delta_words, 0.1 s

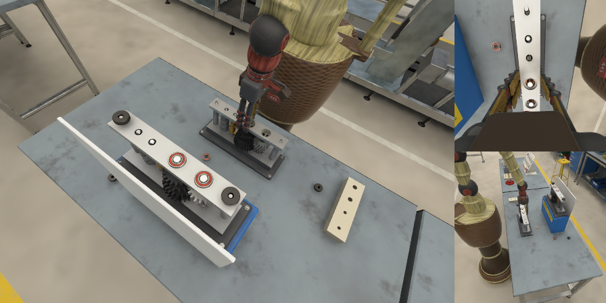R 108 512 430, 0 100 0, 58 0 81, 45. Base. Camera 675, 7 86 51, 100 -8 0

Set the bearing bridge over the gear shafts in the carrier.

R down 1 tipaway 0 open 14 B500500500
